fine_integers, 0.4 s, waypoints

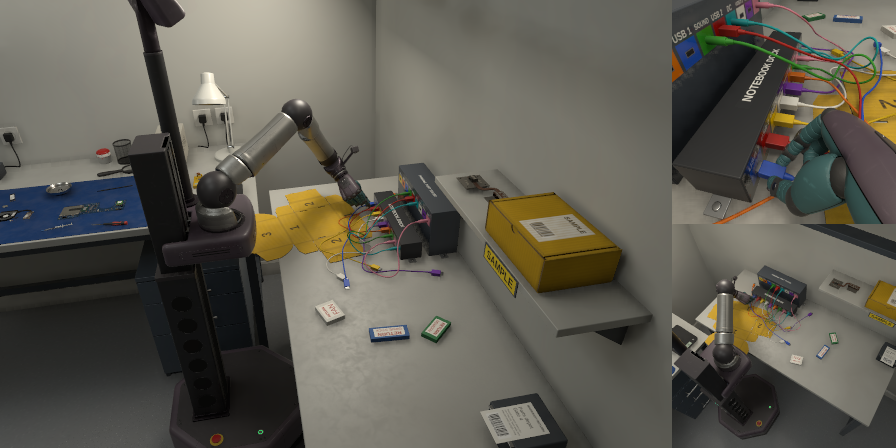R 577 263 884, 61 -5 -79, -7 -100 1, 3, tips 16 35 124, 16 60 125, 6 45 63, -10 43 56, -22 41 51. Base. Camera 205 -1341 1819, 13 84 -53, 98 -17 -4
57735,26308,88405,29406,-998,9983,281,1628,3490,12383,1557,6009,12499,619,4532,6274,-994,4314,5641,-2199,4148,5131,0,0,0

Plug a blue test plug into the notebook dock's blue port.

58540,26174,88922,30317,-964,6602,0,2363,6615,10964,2261,2802,10804,613,4534,6264,-1002,4331,5619,-2141,4186,5088,-1,-4,-1
